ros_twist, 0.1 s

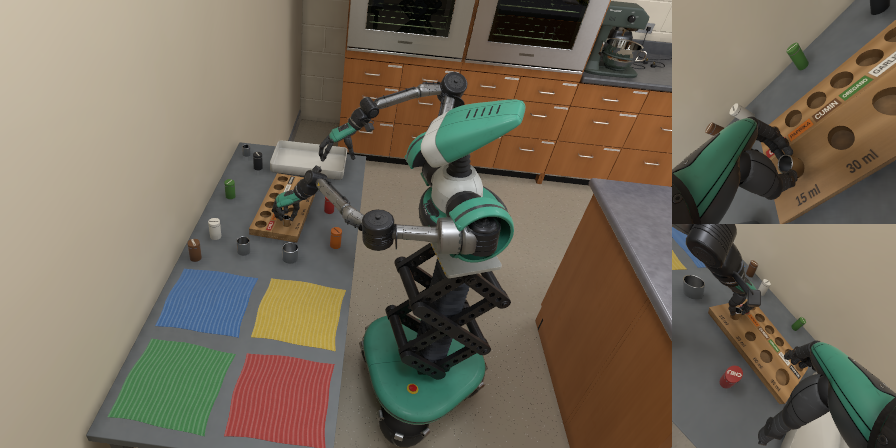R 357 -380 211, 0 0 -100, 100 0 0, 96, tips 15 -12 123, 21 106 124, 4 106 125, -13 107 122, -28 104 102. L 565 -215 65, 0 1 -100, -93 38 0, 20, tips 15 -29 124, 24 -63 125, 6 -65 125, -10 -43 56, -22 -42 51. Base. Camera 700 1223 1190, -17 -76 -62, -98 16 7

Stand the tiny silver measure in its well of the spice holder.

right_twist: {linear: {x: 0.000, y: 0.000, z: 0.000}, angular: {x: 0.00, y: 0.00, z: 0.00}}
right_gripper: {position: 0.096}
right_thumb: {thumb_x: 0.000, thumb_y: 0.000, thumb_z: 0.000}
right_index: {index_x: 0.000, index_y: 0.000, index_z: 0.000}
right_middle: {middle_x: 0.000, middle_y: 0.000, middle_z: 0.000}
right_ring: {ring_x: 0.000, ring_y: 0.000, ring_z: 0.000}
right_little: {little_x: 0.000, little_y: 0.000, little_z: 0.000}
left_twist: {linear: {x: 0.003, y: -0.002, z: -0.017}, angular: {x: 0.00, y: 0.00, z: 0.00}}
left_gripper: {position: 0.005}
left_thumb: {thumb_x: 0.000, thumb_y: 0.000, thumb_z: 0.000}
left_index: {index_x: 0.000, index_y: 0.000, index_z: 0.000}
left_middle: {middle_x: 0.000, middle_y: 0.000, middle_z: 0.000}
left_ring: {ring_x: 0.000, ring_y: 0.000, ring_z: 0.000}
left_little: {little_x: 0.000, little_y: 0.000, little_z: 0.000}
cmd_vel: {linear: {x: 0.000, y: 0.000}, angular: {z: 0.00}}
